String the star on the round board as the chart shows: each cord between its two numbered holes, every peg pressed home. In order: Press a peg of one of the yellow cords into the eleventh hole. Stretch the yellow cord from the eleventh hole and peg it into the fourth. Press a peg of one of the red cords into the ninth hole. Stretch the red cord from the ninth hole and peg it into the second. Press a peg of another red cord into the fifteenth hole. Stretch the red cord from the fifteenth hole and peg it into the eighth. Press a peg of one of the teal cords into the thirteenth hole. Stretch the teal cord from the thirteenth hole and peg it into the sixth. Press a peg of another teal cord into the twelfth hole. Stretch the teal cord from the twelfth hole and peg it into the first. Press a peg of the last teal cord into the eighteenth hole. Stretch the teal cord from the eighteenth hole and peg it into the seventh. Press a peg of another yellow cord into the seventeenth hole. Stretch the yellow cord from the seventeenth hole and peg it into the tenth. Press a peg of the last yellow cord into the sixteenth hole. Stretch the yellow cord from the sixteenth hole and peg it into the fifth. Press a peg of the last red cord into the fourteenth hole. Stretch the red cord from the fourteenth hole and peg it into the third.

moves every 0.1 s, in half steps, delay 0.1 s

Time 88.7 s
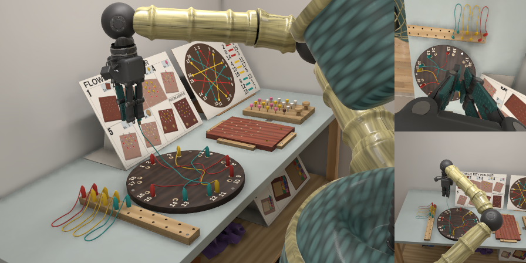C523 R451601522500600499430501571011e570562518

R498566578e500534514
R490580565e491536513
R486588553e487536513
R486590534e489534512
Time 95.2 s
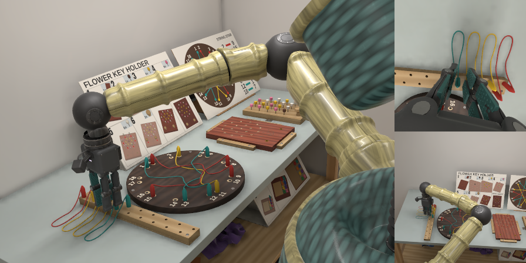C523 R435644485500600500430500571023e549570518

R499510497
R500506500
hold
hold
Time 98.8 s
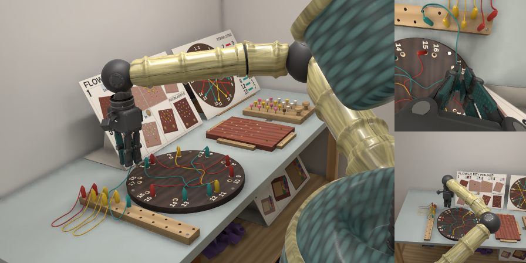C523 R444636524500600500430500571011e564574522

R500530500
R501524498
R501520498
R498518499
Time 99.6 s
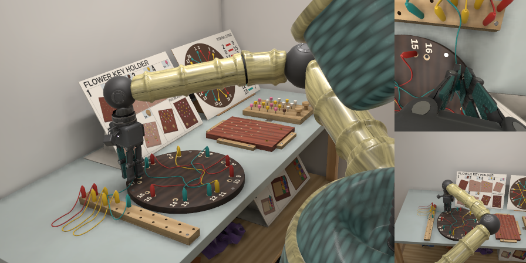C523 R444645525500600500430500571011e563577523

hold
hold
R500508500
R500502500
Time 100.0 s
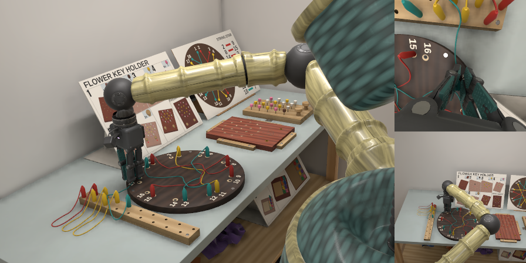C523 R444646525500600500430500571011e563577523

R500500500
hold
hold
R498500499500500500512
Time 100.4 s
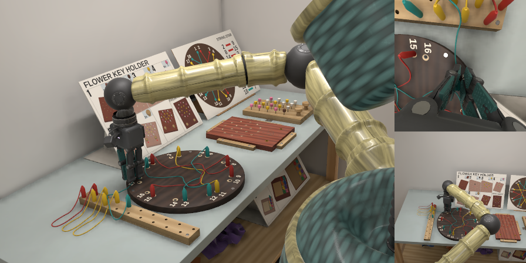C523 R444646525500600500430500571011e564577523

hold
hold
R501498498
R501486498e502502501
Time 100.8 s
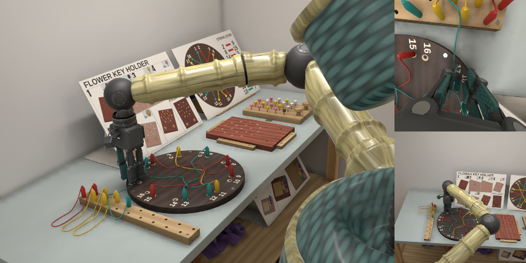C523 R444646525500600500430501571023e563577523

R500466500e503496499
R500446490
R497434472
R495444446
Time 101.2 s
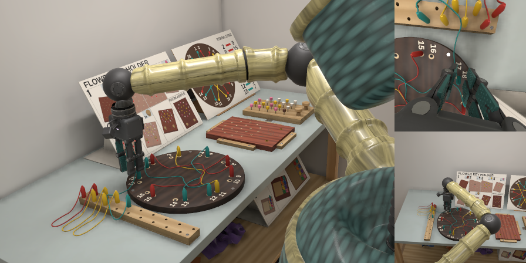C523 R444638523500600500430500571023e564575523

R493472421e493482493
R495498405e489490495
R495510400e485490494
R495510405500500500500e483488493
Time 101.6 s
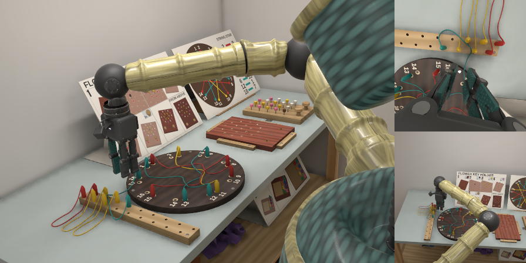C523 R443633503500600500430500571023e562570520

R495510415e480492494
R497508433
R499506456
R498504474
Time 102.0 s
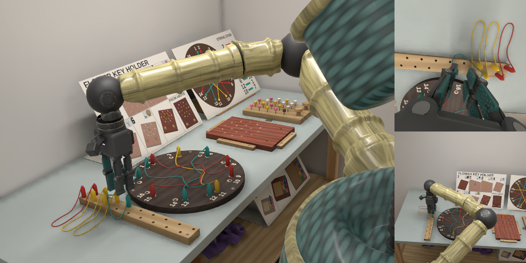C523 R442635488500600500430500571023e558568519

R499502487
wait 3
R498500499
hold
hold
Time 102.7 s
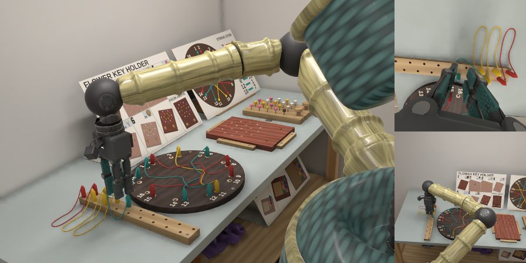C523 R442635487500600500430500571023e558567519

hold
R500520500
R498540499
R498542499e496520507
R499530497
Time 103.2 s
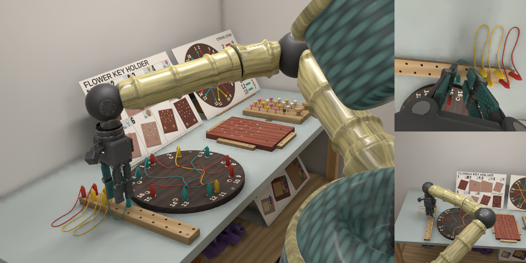C523 R442640487500600500430500571023e557569519

R501520498
R500512500
hold
hold
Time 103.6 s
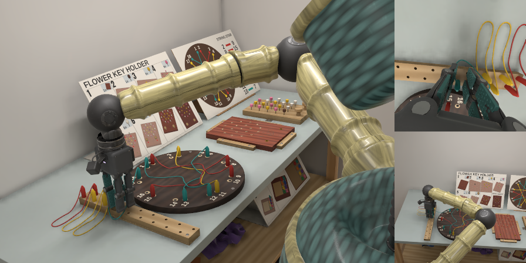C523 R442645487500600500430500571023e556571520

R499498497500500500477
hold
hold
R500500500
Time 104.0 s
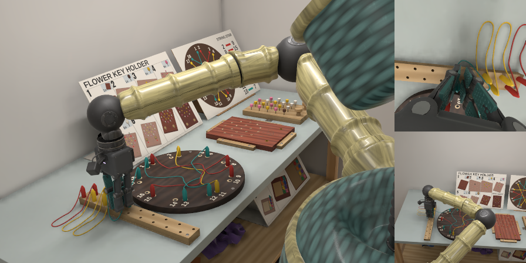C523 R442645486500600500430500571011e556571520

hold
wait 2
R500482500
R500464500
R499440497e506480494
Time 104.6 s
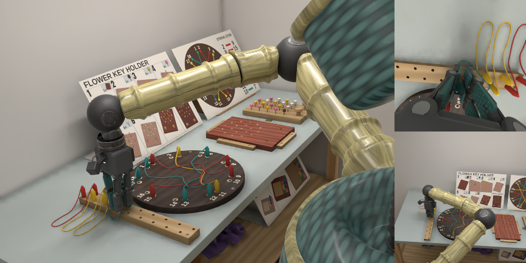C523 R442644487500600500430501571011e557571520

R499422497500502500500e506476492
R501408503500512500500e509464487
R503400507500520500500e511458483
R513396513501524498500e517460485
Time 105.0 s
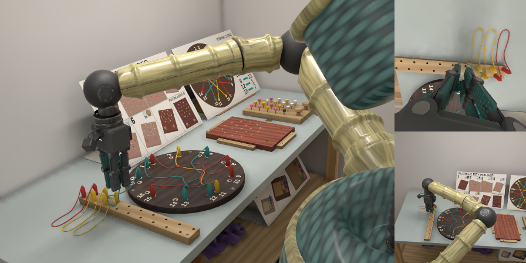C523 R442625487500600500434500575011e559562517

R523402523501524498500e527466489
R537416537500524500500e542476495
R551428549500524500500e554484498
R562444559500526500500e564494502
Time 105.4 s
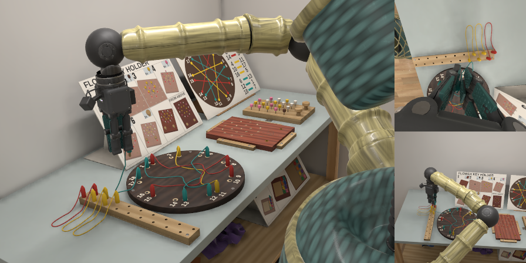C523 R449605494499600500449500586011e569557516

R567458565501526498500e569502505
R572472568501524498500e569512508
R574482569501524498500e572518508
R577492569499524497500e570522507
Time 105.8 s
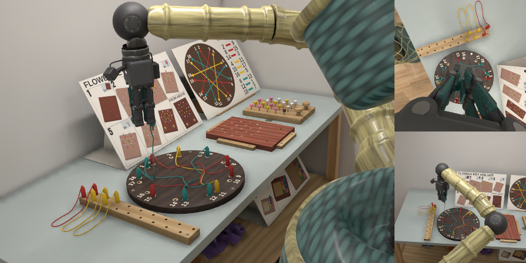C523 R464596508499600500466500594011e584559517

R577498572499524497500e570526507
R576504570501524498500e570532507
R576512570501524498500e567534504
R574524569501524498500e564540505
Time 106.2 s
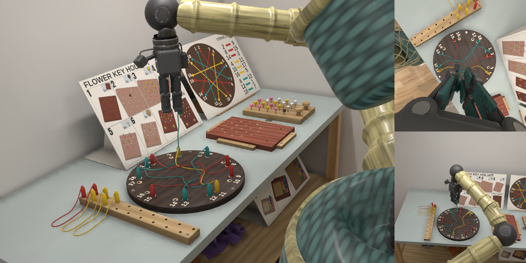C523 R478596522500600499482501598011e596564518

R569534566501524498500
R562552561501524498500
R552568555501524498500
R546580546501524498500
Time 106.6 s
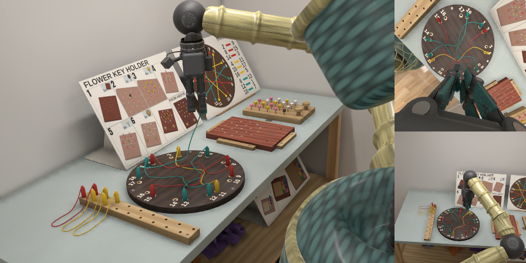C523 R495606538500600499503501600011e612575519

R541584535503524499500e541554504
R532584524502522501500
R522578515500520500500
R510558507500514500500
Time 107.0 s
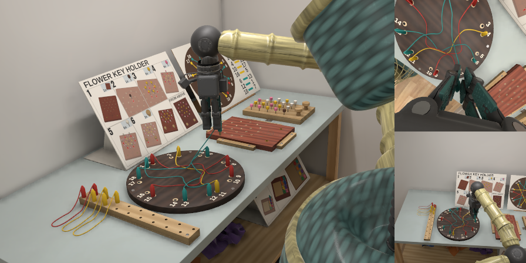C523 R502622545500600500518500598011e618584520

R502536501500508500500
R501516498
R501506498502502501500
hold
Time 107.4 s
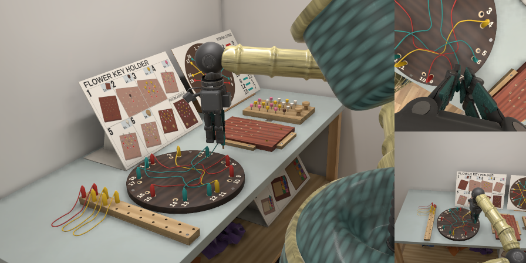C523 R504632546500600499526501597011e621587520

hold
hold
hold
hold
R496516499499500497500
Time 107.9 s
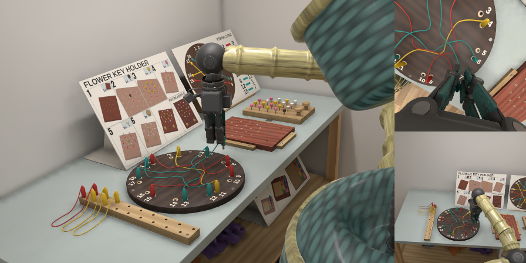C523 R504632546499600500526500597011e621587520

R494532498
R496540499
R499538497
R499530497
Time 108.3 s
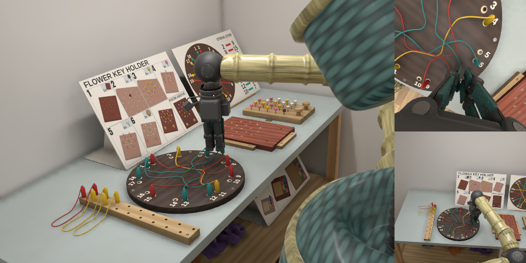C523 R503640546501600500526500597011e620588520

R499522497
R500518500
R500518500
R498522499
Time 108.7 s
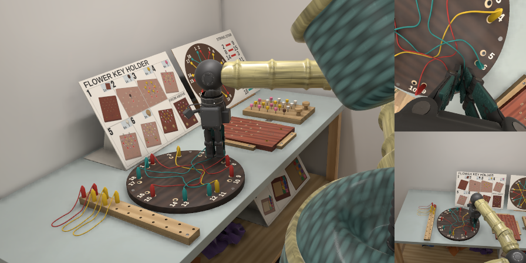C523 R503644546501600500526500597011e620589521

R500522500
R501522498
R500524500
hold
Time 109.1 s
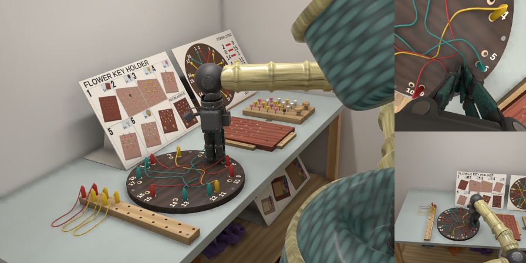C523 R503646546501600500526500597011e620590521

hold
R498500499e502508501
R498494499
hold
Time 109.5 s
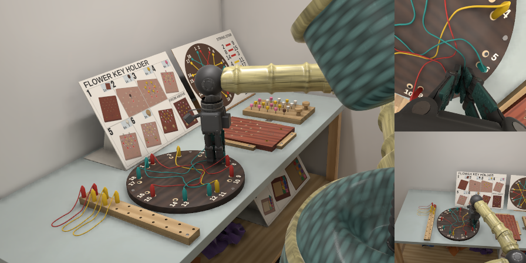C523 R503647546501600500526500597011e620590521

hold
R498494499
hold
R498494499501500498512
hold
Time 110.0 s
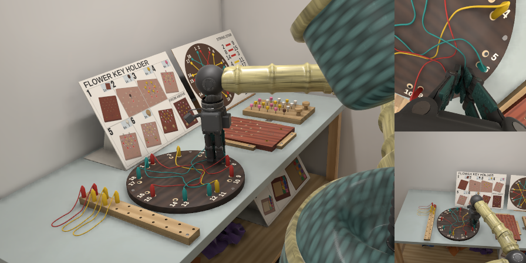C523 R503647546501600500526500597011e620591521

hold
hold
R501486498
R501464498
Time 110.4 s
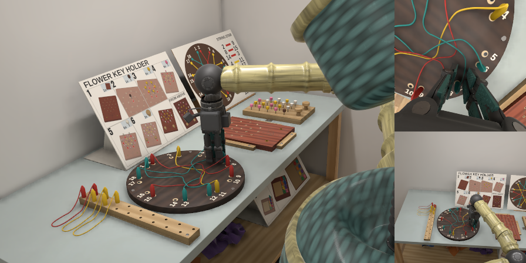C523 R503645546501600500526500597023e620590521

R491444492500496500500
R475432483500488500500
R455440467500480500500
R433466452500474500500e444468508
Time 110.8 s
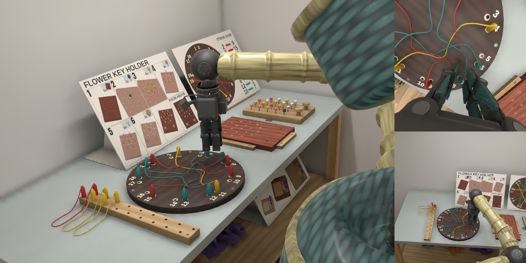C523 R498633543501600500518500598023e615584521

R420490443500470500500
R415502440499470502500
R416502438499470502500
R417504437500468500500e425474504
